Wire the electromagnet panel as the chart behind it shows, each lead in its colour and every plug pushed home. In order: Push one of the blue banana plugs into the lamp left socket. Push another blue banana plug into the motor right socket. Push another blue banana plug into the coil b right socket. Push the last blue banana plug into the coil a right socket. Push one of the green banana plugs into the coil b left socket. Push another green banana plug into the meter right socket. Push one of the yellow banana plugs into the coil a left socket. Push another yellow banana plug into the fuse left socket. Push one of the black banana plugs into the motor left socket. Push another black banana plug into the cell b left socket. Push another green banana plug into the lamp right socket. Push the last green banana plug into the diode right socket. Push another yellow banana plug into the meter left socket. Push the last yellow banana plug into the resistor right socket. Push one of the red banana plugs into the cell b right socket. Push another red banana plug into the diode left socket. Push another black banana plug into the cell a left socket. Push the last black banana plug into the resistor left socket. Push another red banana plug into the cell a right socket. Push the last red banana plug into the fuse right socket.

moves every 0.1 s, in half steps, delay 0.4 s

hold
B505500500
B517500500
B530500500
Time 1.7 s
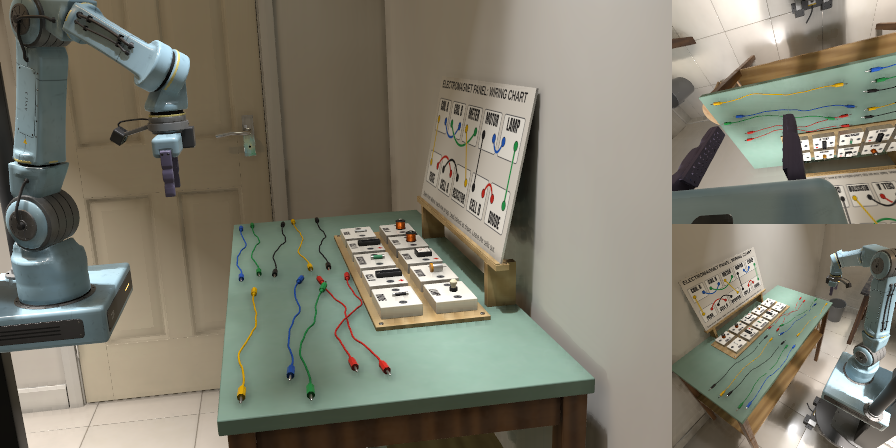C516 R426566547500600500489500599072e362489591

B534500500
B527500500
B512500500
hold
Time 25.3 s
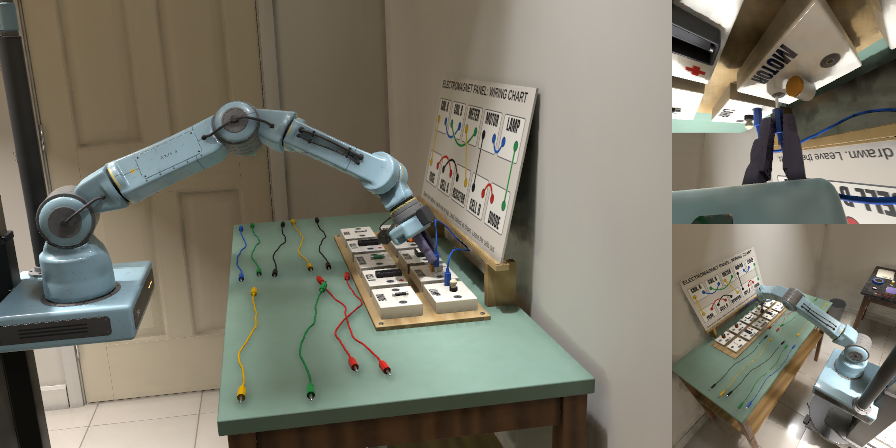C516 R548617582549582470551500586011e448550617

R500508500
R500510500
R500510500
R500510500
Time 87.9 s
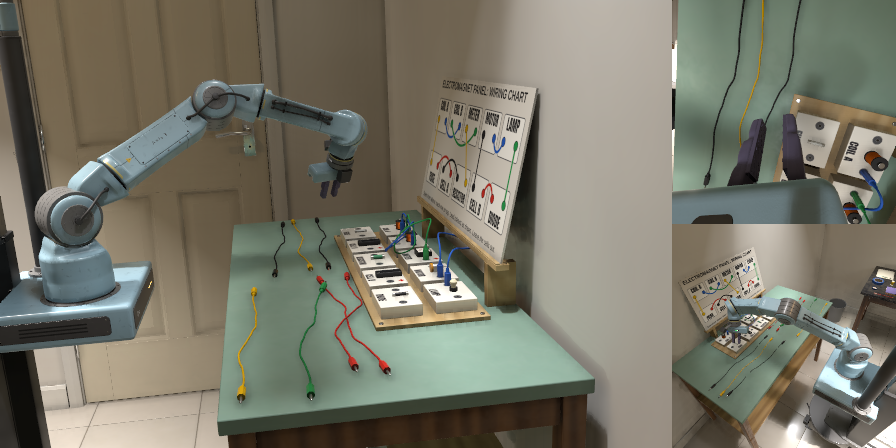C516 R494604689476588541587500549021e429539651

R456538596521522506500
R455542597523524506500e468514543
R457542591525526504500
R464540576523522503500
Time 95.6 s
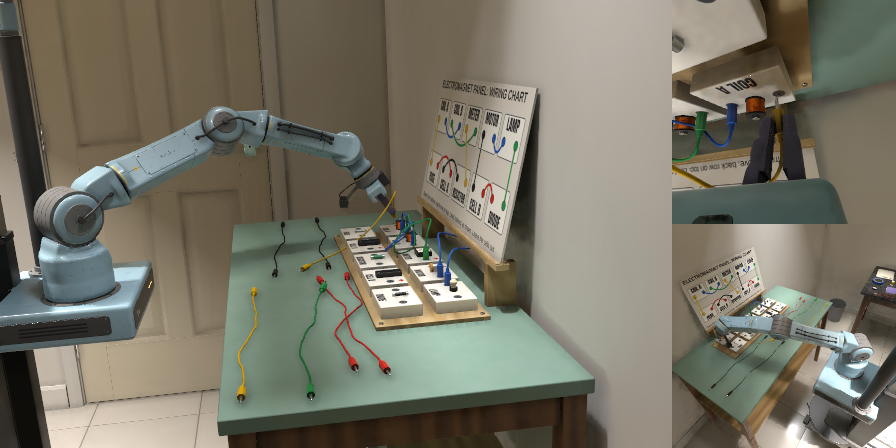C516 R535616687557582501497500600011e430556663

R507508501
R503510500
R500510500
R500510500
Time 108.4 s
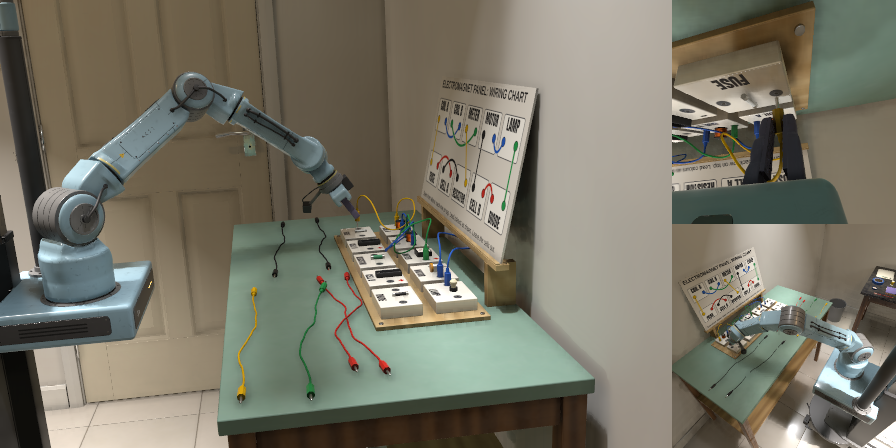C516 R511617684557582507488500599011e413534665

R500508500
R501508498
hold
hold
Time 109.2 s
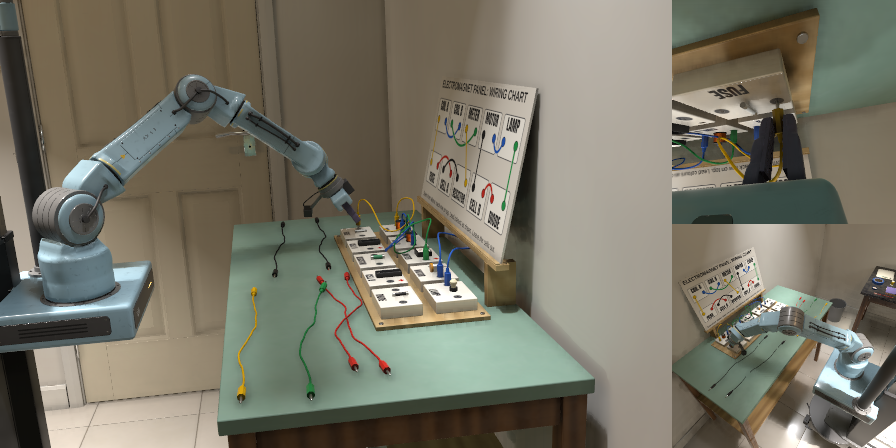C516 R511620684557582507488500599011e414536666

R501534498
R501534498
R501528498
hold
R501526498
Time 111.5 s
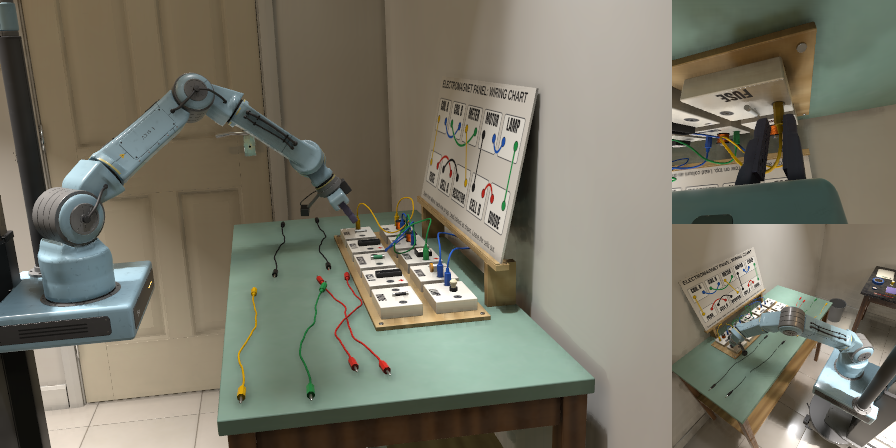C516 R508618684554584506489501599016e413535666

R482468506500526528500
R484470507501528527500
R484470510503530525500
R486474511504530524500
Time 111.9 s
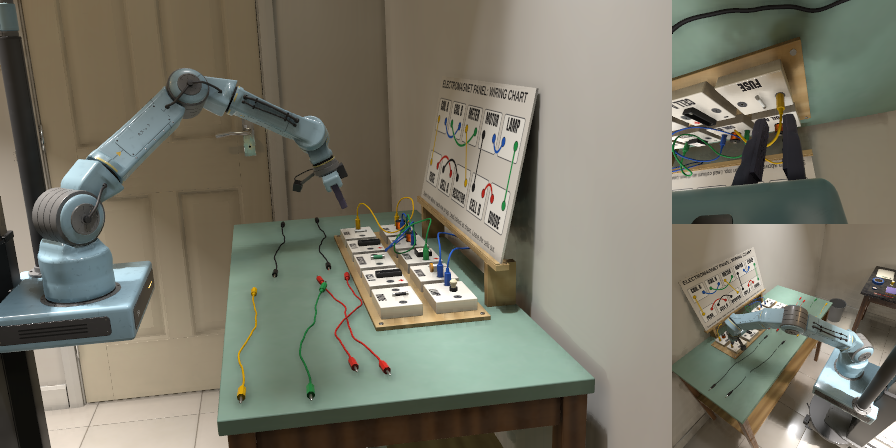C516 R502609685535594501497500600021e410532666

R487474513506530525500
R486476517507530526500
R486480520508530525500
R487484523511530524500
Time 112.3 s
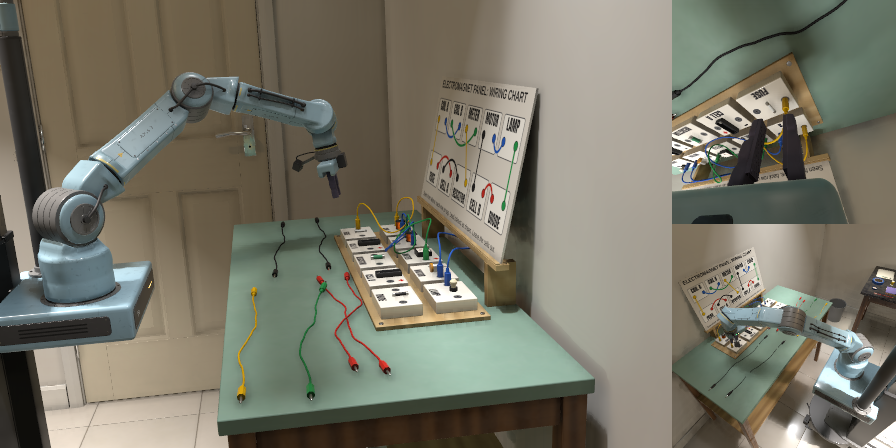C516 R498602687516599497518500598021e413535666

R487488526512530523500
R487492528512530523500
R486494533514528521500
R488500534516528521500
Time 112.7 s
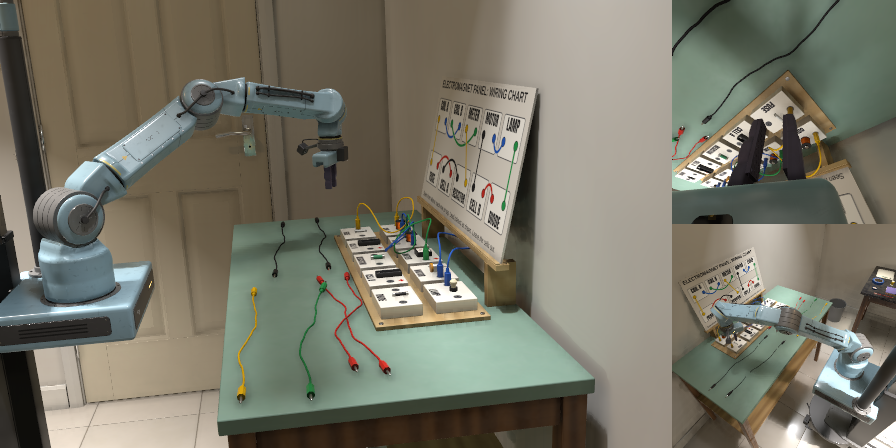C516 R495597690498600501540500592021e419539664

R490504538516530521500
R490510544518530519500
R491514546519530518500
R491518549520530516500
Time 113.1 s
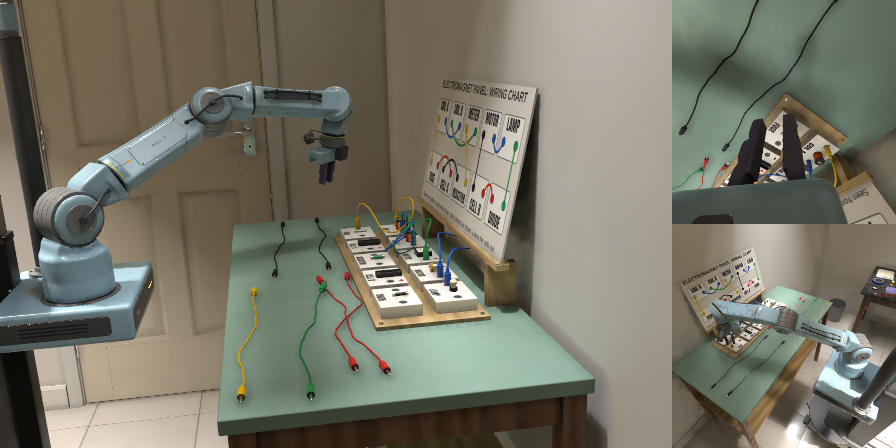C516 R492596697483598512559500581021e424544661

R494524552519530515500
R494530555520528514500
R495532557523530513500
R496536559522530510500
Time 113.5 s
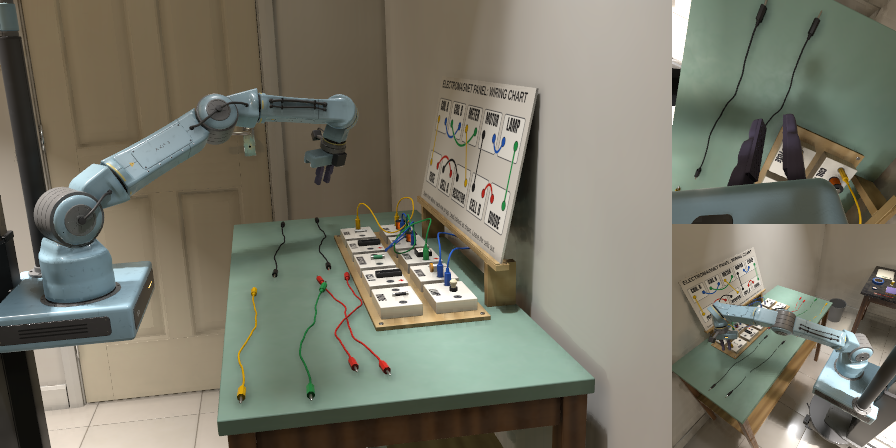C516 R490598706474592530576500565021e427548661

R496540559522530510500e488514524
R495544557524530509500e484512526
R494546555525530507500
R494548552523530506500
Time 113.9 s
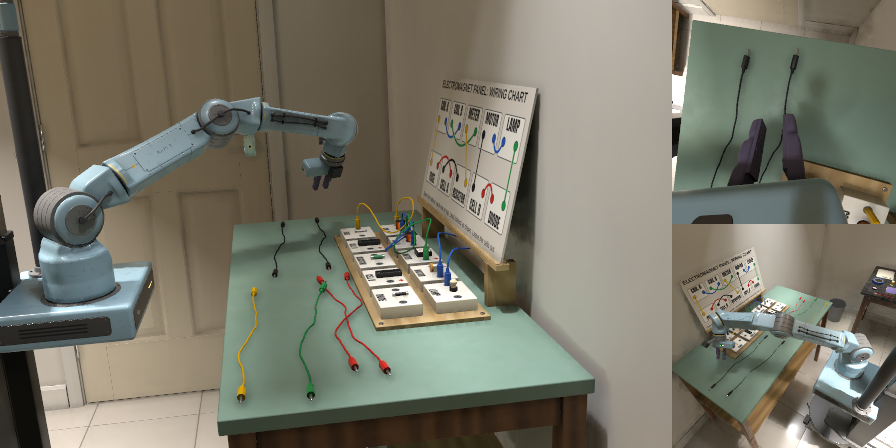C516 R489604718474583550588500547021e427551663

R495548547525530504500
R496544540522528502500
R498538532517522501500
R498534524513514500500
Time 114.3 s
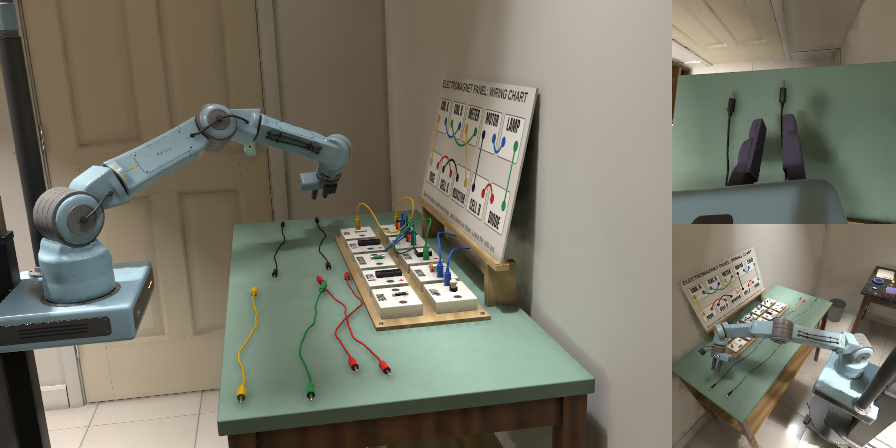C516 R488614731481571568596500526021e425554668

R499532517507508501500
R500524510503504500500
R498514506
R499506502
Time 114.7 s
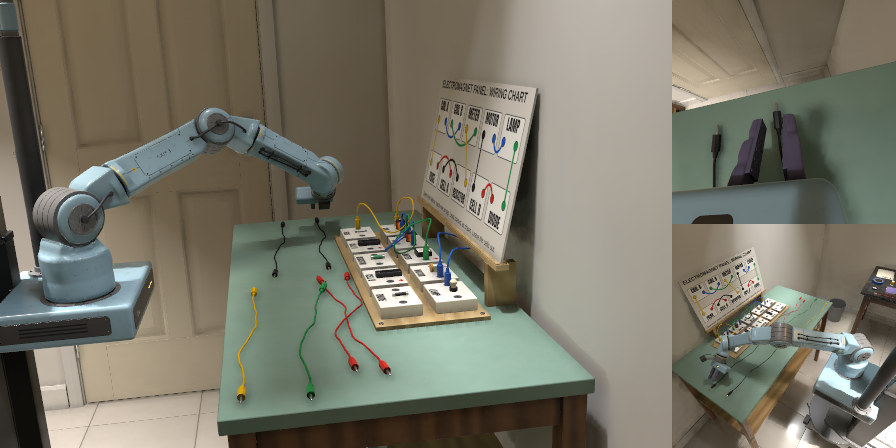C516 R487623739493559580600500508021e422556671

R500502500
hold
hold
hold
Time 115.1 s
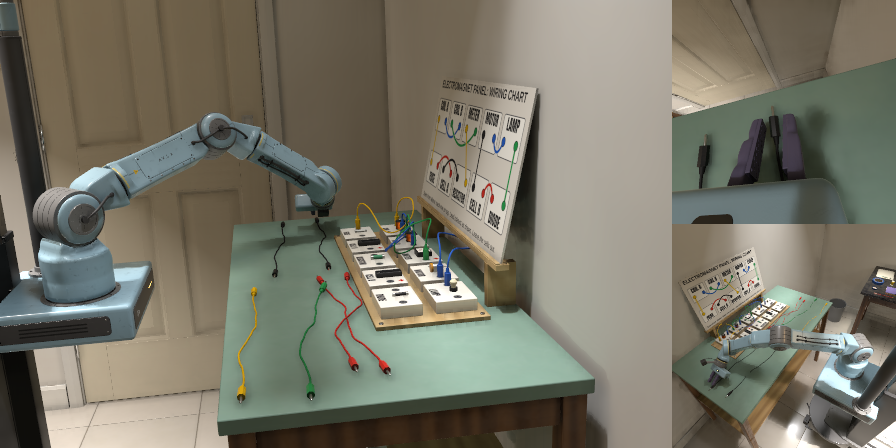C516 R487627741495557582600500506021e423559672

R493508499500498500496
R486514499
R490516500500498500500
R496514502
R497516500
R497514500
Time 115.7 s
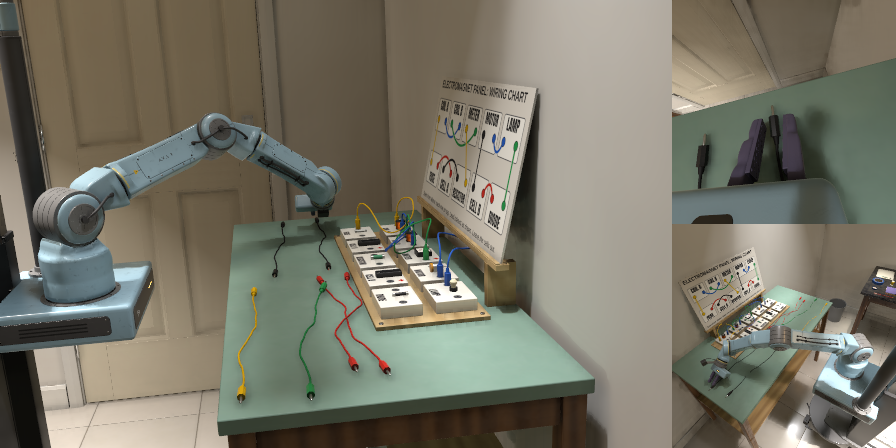C516 R486628741495558582600500506020e423559672

R498512499
R498510499
R500506500
hold
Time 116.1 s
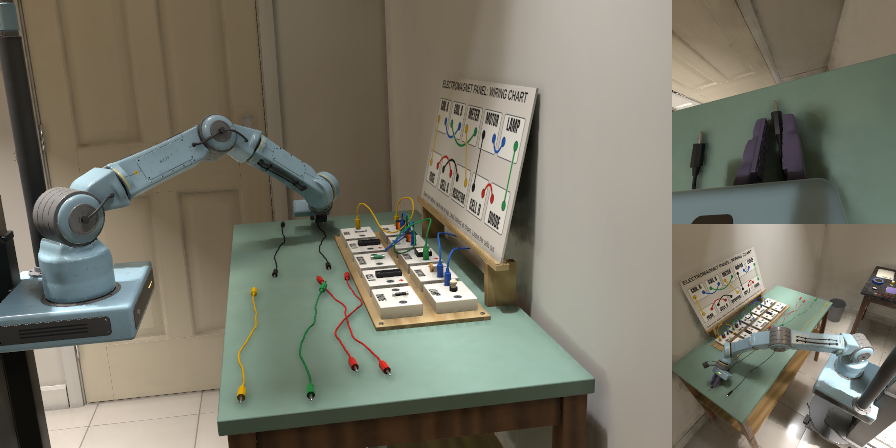C516 R485631741494558582600500507017e423561673

hold
R500506500499500502483
hold
hold
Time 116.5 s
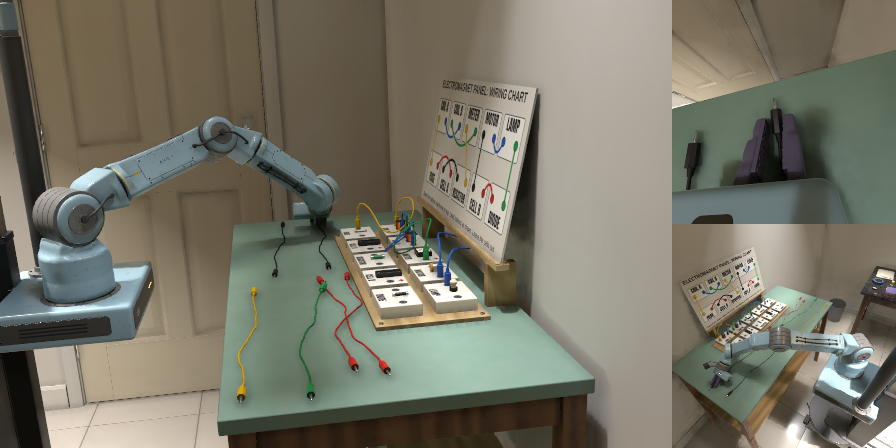C516 R484633741494557582600500507017e423561673

hold
hold
hold
hold
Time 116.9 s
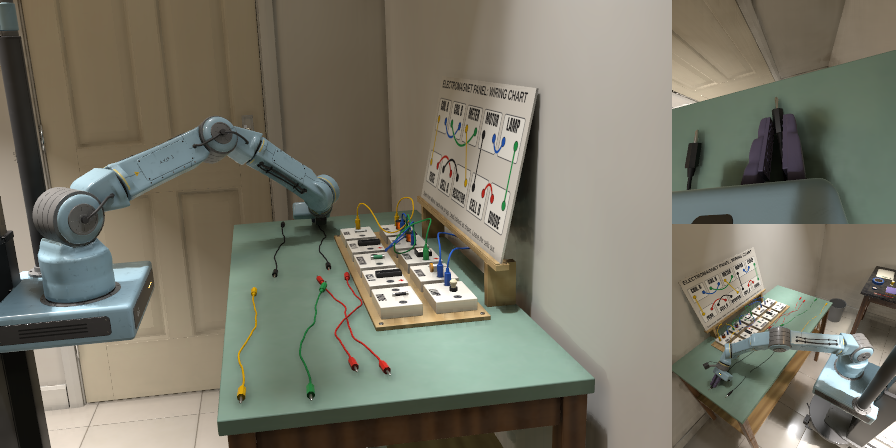C516 R484633741494557582600500507011e423562673

hold
R501488496498498499500e492492504
R502468491496496499500
R505448478491490498500
R510442462486482499500
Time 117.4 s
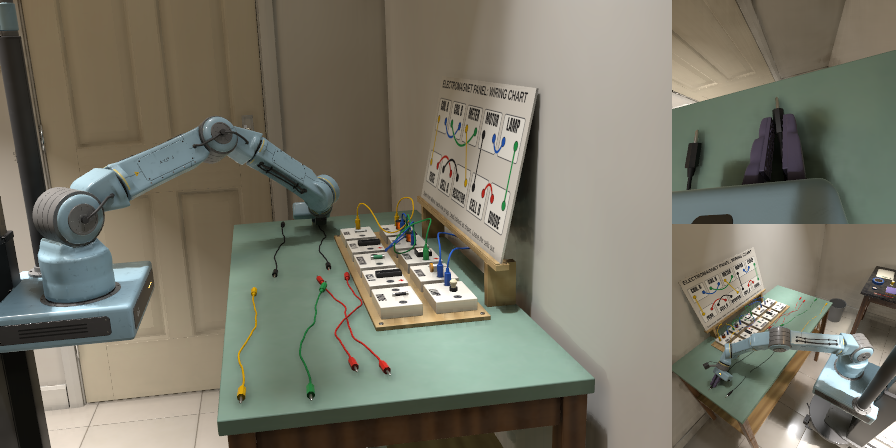C516 R484633741494557582600500507011e423562673

R517438447481474498500
R519440435478470495500
R523442424477468494500
R526446413477470494500
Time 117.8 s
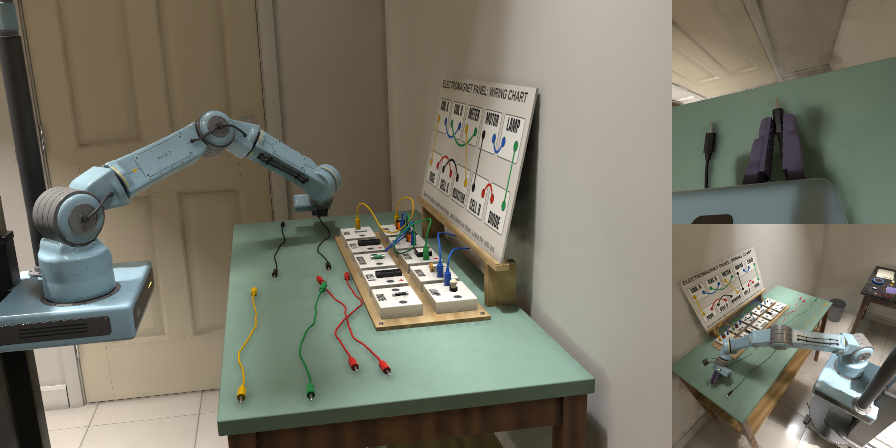C516 R485625737490561579599499513011e422558672

R527450406478470492500
R525450402478470490500
R525454399479470488500
R525458396480470489500e519488461
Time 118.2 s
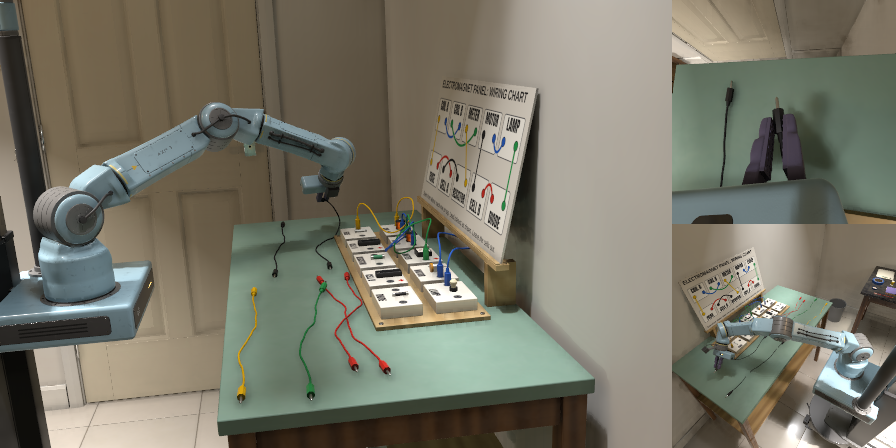C516 R490613723478573564594500534011e426553665

R524460394480472489500e517488463
R526464392482472488500e516484461
R527468390483470486500
R530470390484470485500
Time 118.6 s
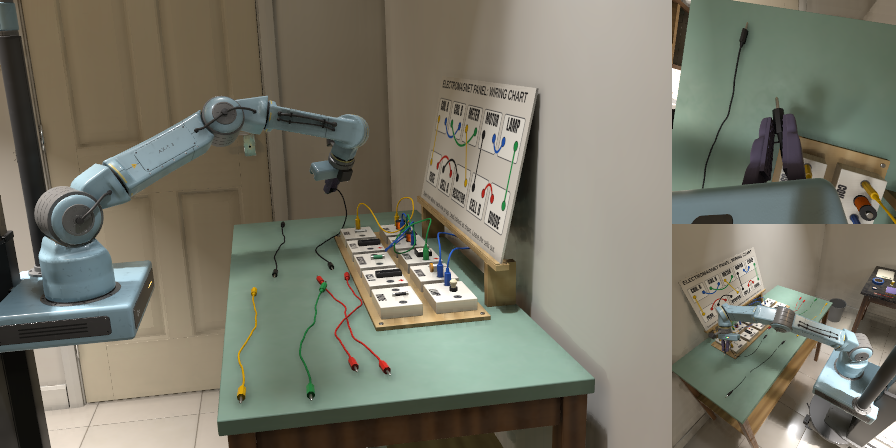C516 R495602702472584546585499553011e432549656

R532474390483472483500
R534476391484470482500
R537478394485470480500
R539482395485470480500
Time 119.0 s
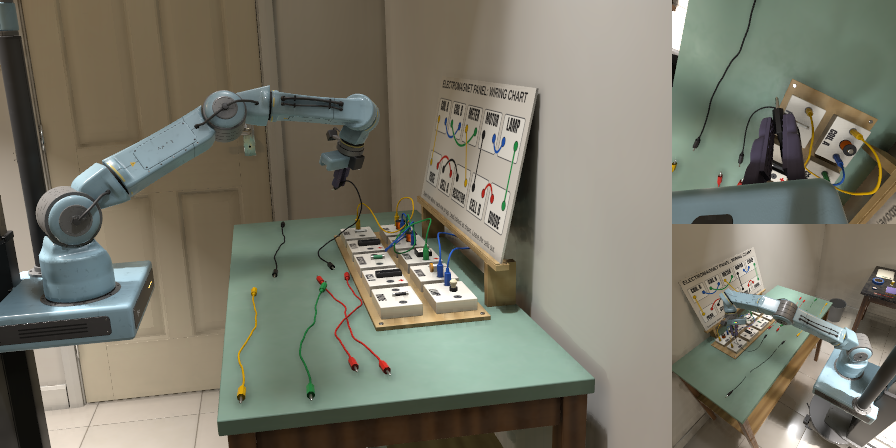C516 R501595678473592528572500570011e435545648

R540488396486470479500
R540492399489470478500
R541494405490470477500
R544498410490470477500
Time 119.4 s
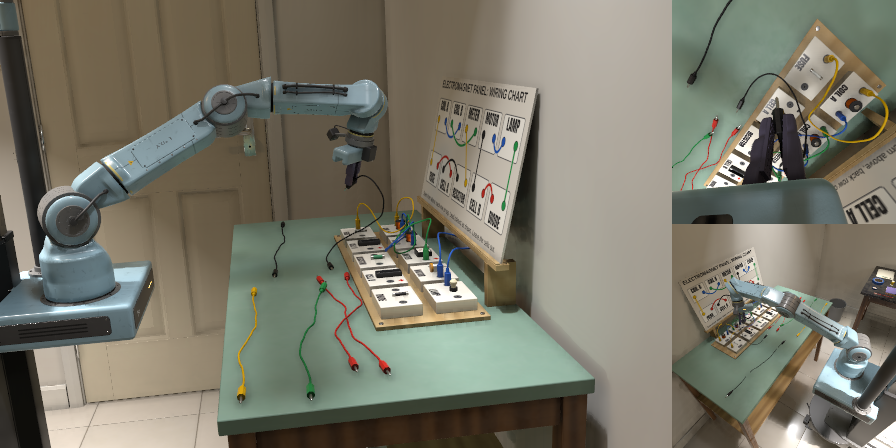C516 R508590658480597515557500582011e437542639

R544504417492470475500
R542508423493470477500e499488476
R539510429494470475500e498486477
R537514435496470473500e496482473
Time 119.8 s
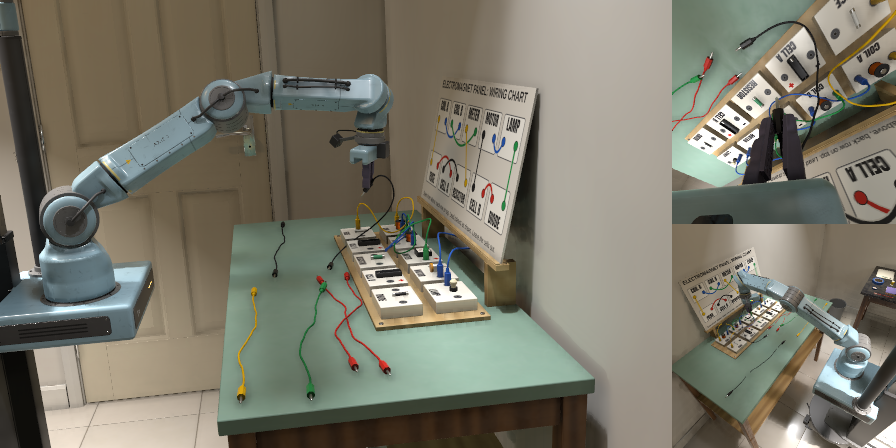C516 R518588634495600502534500594011e439538631

R535518438499470473500e494480469
R531522443499472473500
R534532445500480469500
R537542448503488464500
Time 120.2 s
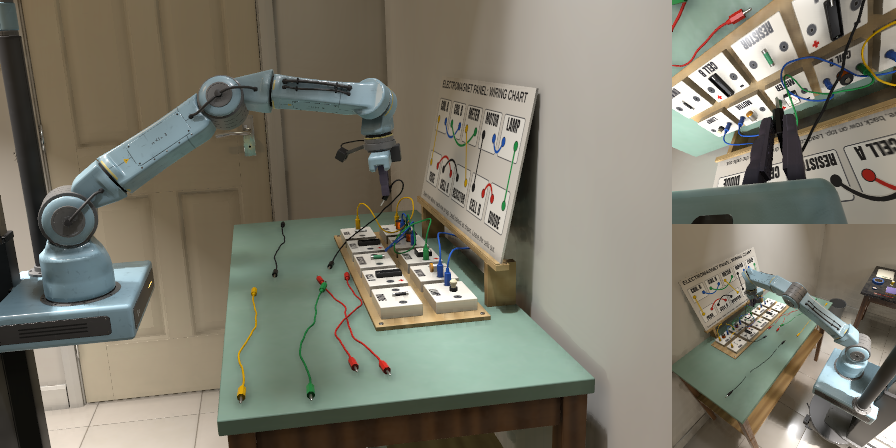C516 R526589619510599498515500599011e439536625

R536550455503496461500
R533556465503500461500
R530562478501502470500
R527564483501502480500
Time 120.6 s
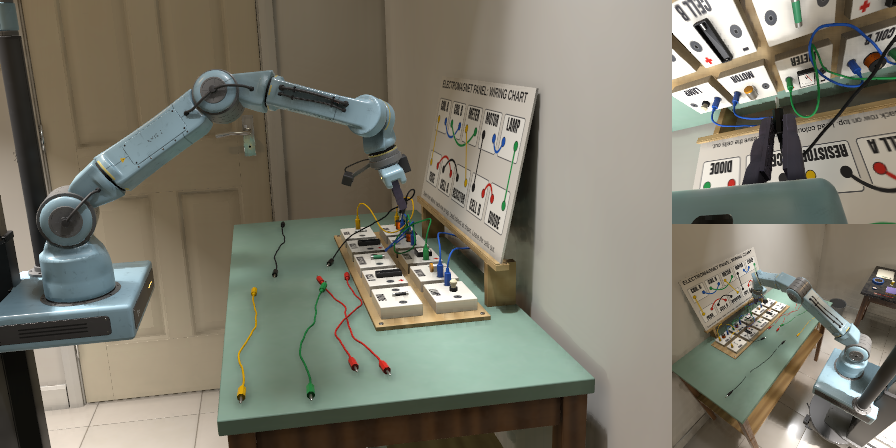C516 R534595605533594502494500600011e438532618

R519556495
R514540499501500496500
R509528502501500498500
R504516501
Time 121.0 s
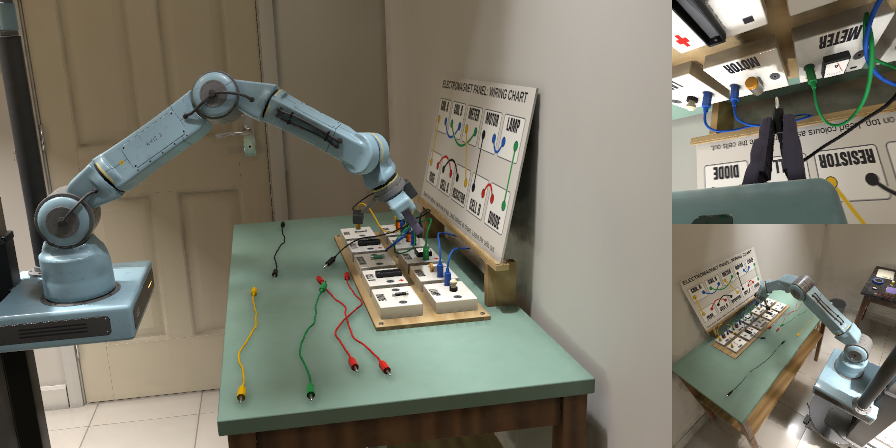C516 R541608598554584503493501600011e439532611

hold
hold
R500502500
hold
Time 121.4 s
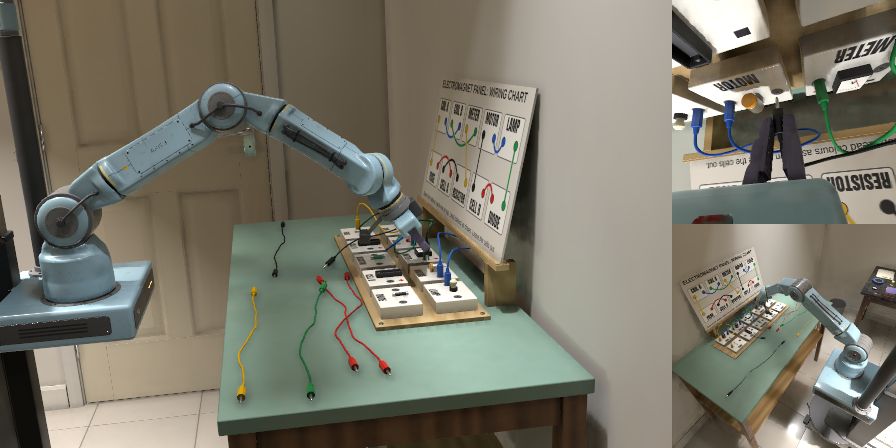C516 R544616597557582504493500600011e443538608

hold
hold
R507500501
R513502500
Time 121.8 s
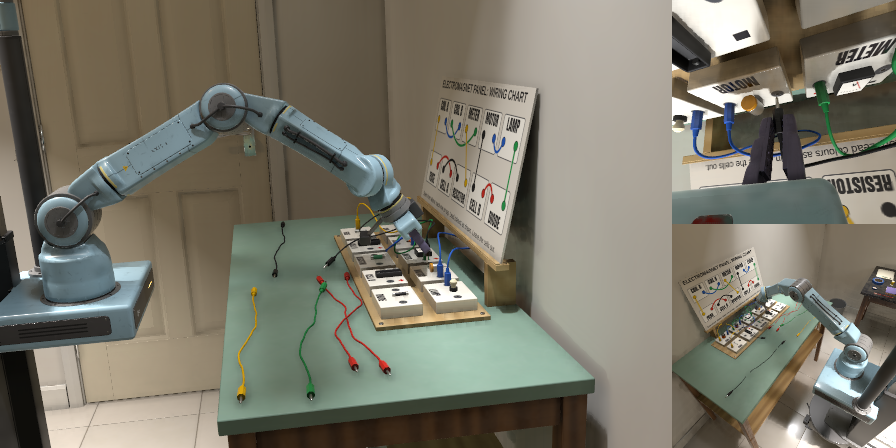C516 R544616597557582504493500600011e443538608

R513504500
R509506502
R506508502
R503512500
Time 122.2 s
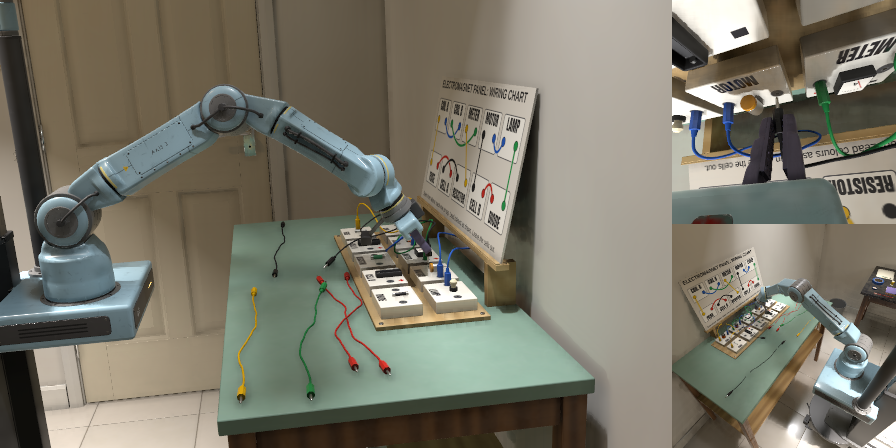C516 R545617597557582504493500600011e444539608

R500512500
R500510500
R500510500
R500510500
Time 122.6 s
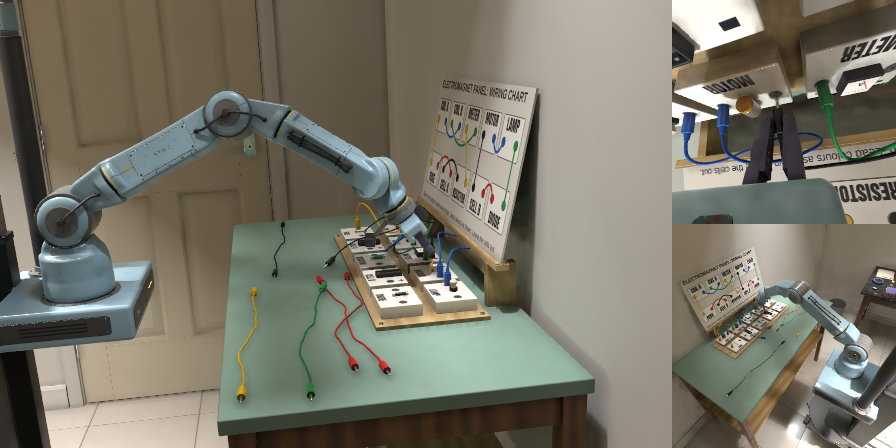C516 R547618598557582504493500600011e445542608

hold
hold
R500516500
R500528500
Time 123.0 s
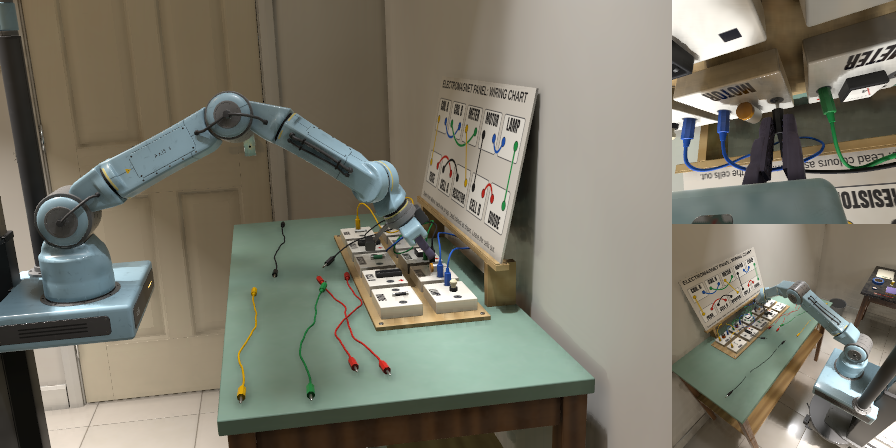C516 R547620598557582504493500600011e446542608

R500534500
R500536500
R502534501
R500530500
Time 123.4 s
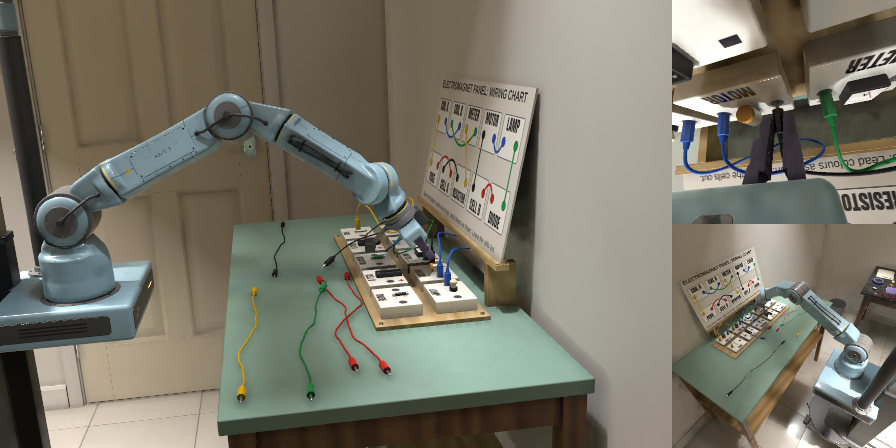C516 R547621598557582504493500600011e446543608

hold
R500528500
R500518500
R502506501
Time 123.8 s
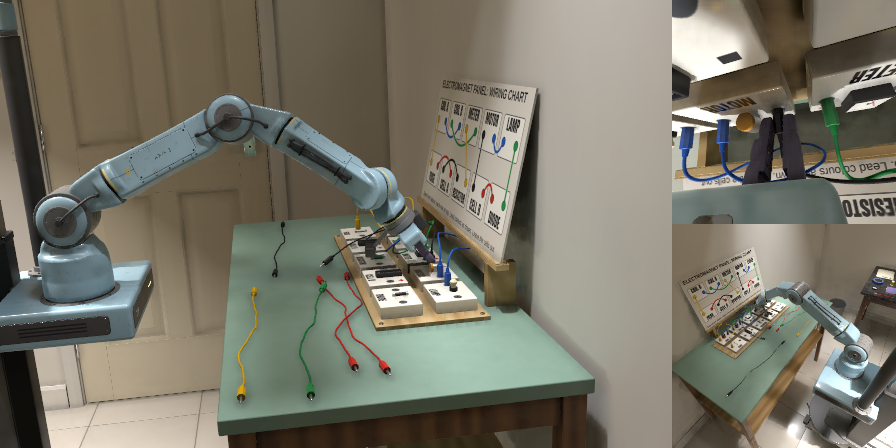C516 R547623598558581504493501600011e446544607

R500504500
hold
R500504500
hold
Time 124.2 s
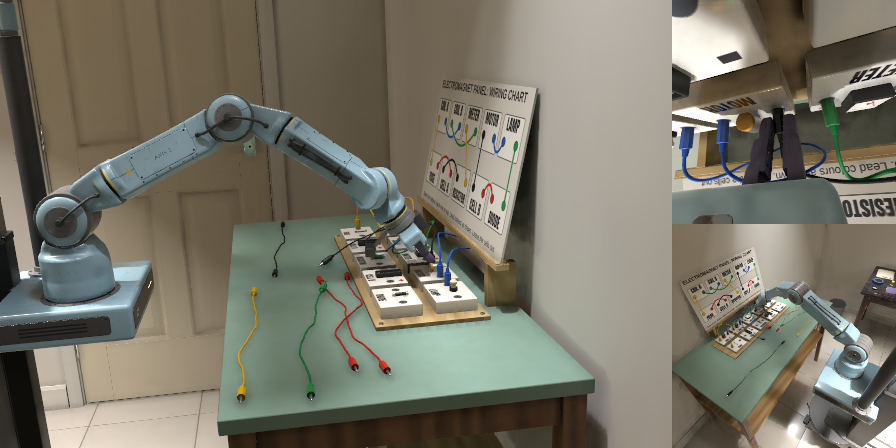C516 R547623598558581504493501600011e446543607

hold
R500502500
R500502500500500500510
R500500500500500500505
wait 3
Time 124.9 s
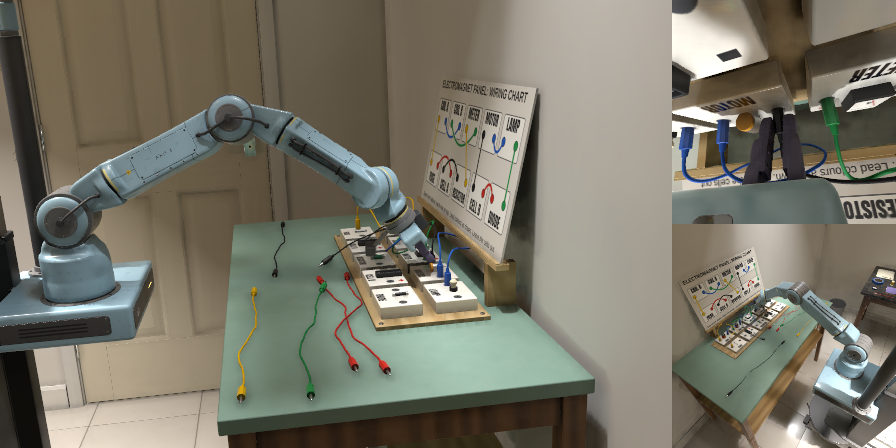C516 R547623598557582504493500600011e446544607

hold
R490486500
R480470502499500504500
R469454503500500513500
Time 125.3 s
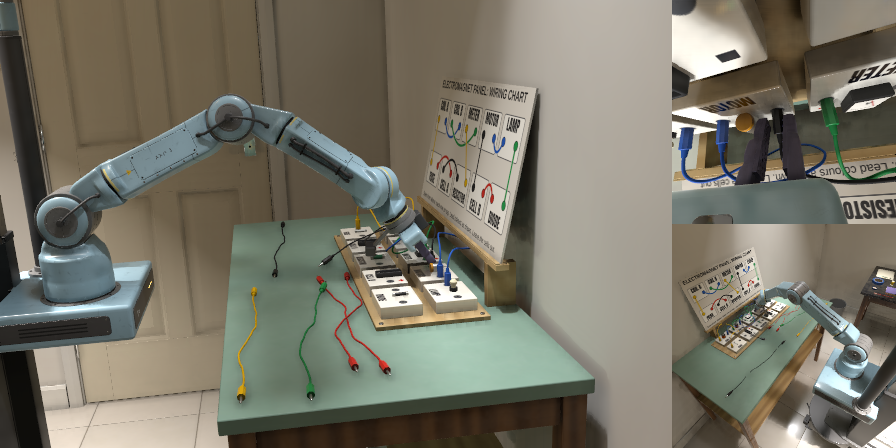C516 R547623598557582504493500600016e446544607

R463452504500498523500
R462448505497494529500
R462448508496488533505
R460452511496484533500
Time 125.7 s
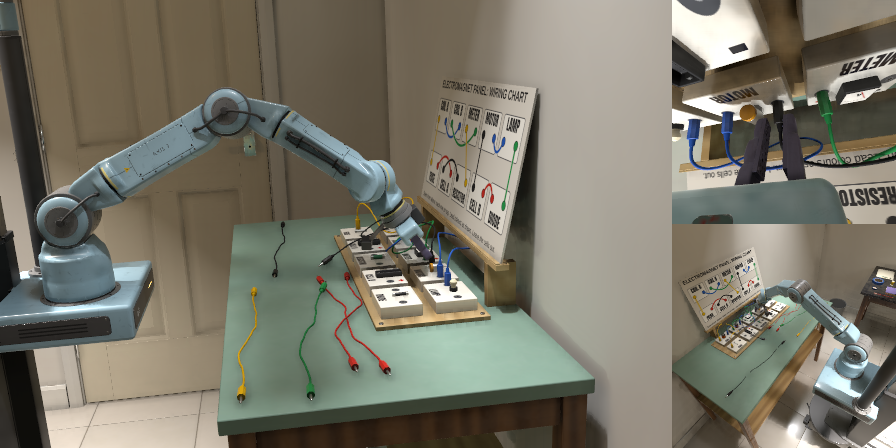C516 R544618598555583504493500600016e445540608

R459458513495480532500
R456466519495480532500
R454472525493482531500
R451482532492480532500e497504526
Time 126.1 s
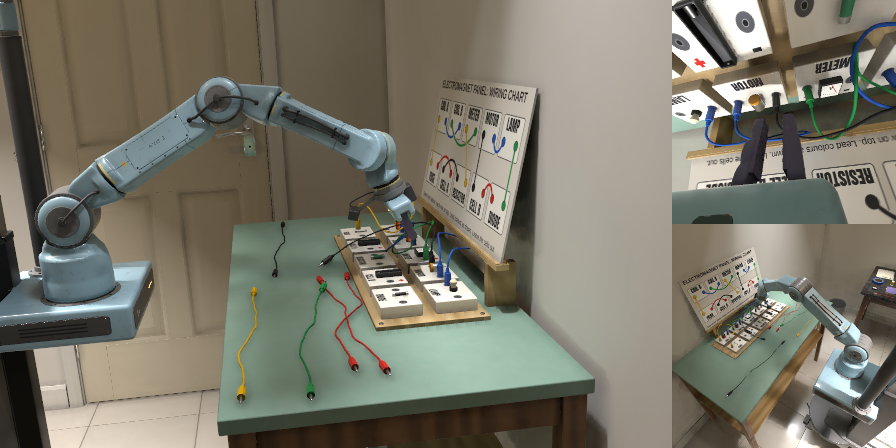C516 R536607599536593504487500599021e441535611

R447492540490480531500
R444506547490480531500
R438512555490480531500
R433524561489480530500
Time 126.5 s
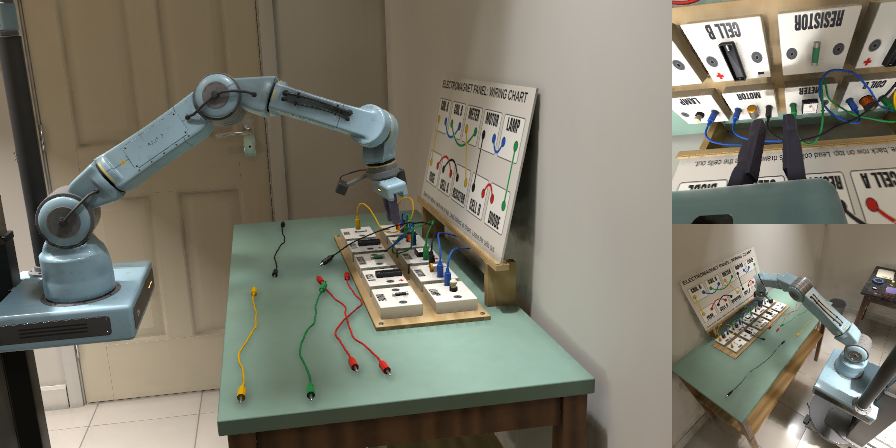C516 R526600604514599503474500596021e440534613

R432536566487482528500
R432544568486482527500
R434550565486482527500
R436552564487482526500
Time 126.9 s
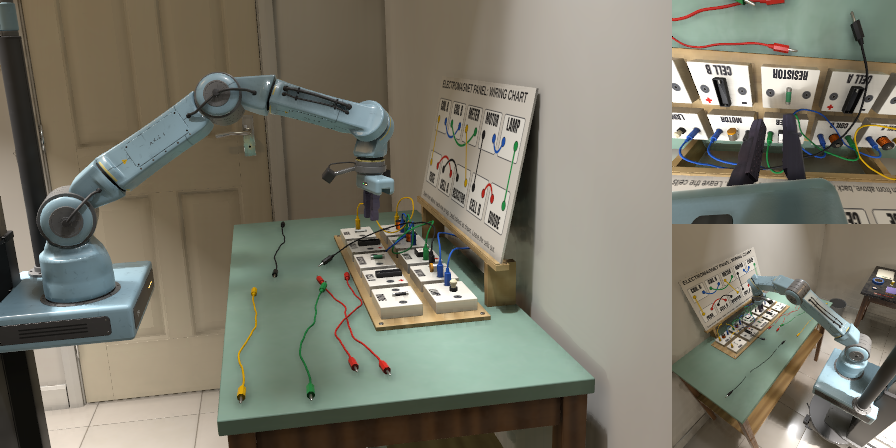C516 R513602614492600496460500592021e439534620

R441556560486484524500
R450554552485486521500
R462548541488486518500
R473540527493490512500
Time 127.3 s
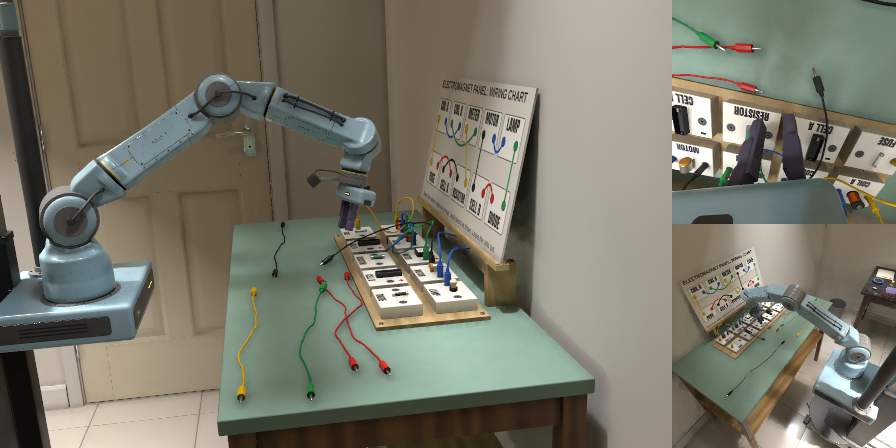C516 R499611628474595484448500586021e436535632

R483532517496496505500
R491522508
R496514505
hold
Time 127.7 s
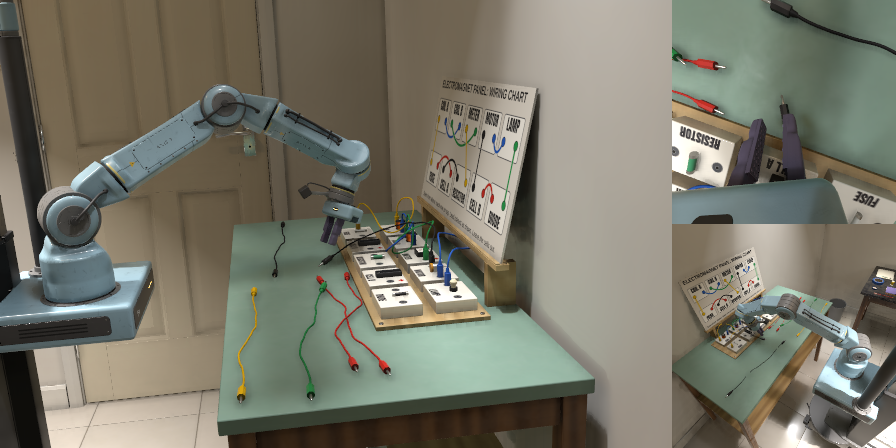C516 R489622638463588472440500580021e435541643

hold
hold
hold
hold
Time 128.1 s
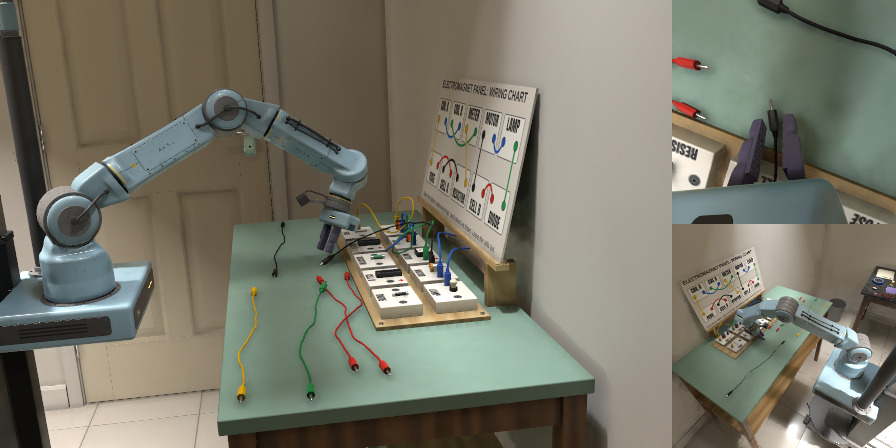C516 R487626640462588470439500579021e435543645

R507506495500498503496
R513514490500496503500
R512518492
R504514498
R500514500
R501514498
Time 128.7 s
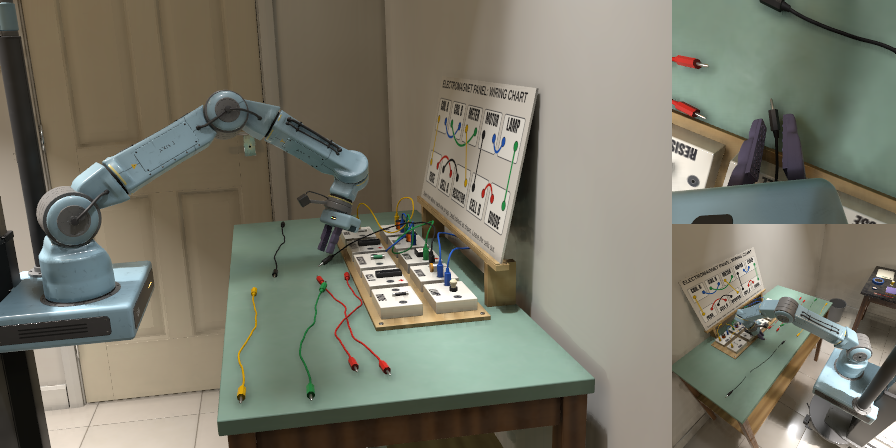C516 R488627639461587470438500579018e436544645

R501510498
hold
hold
R500500500500500500483
